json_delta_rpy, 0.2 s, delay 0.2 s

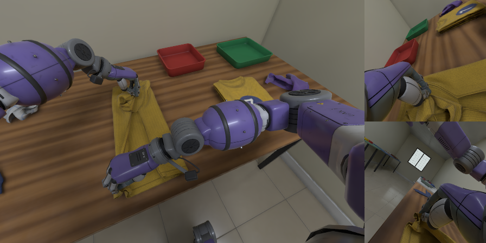R 318 89 39, 1 53 -85, 0 85 53, 0, tips 16 49 120, 23 56 126, 8 57 127, -13 49 122. L 647 -10 46, 0 0 -100, -38 93 0, 0, tips 18 -53 119, 23 -57 126, 5 -48 123, -12 -48 122. Base. Head -23 53. Camera 178 -28 436, 55 -23 -80, -38 -92 0

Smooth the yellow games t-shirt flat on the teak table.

{"left": {"position": {"x": -1.1, "y": 2.7, "z": 8.0}, "rotation": {"roll": 0.0, "pitch": -0.1, "yaw": 0.4}}}
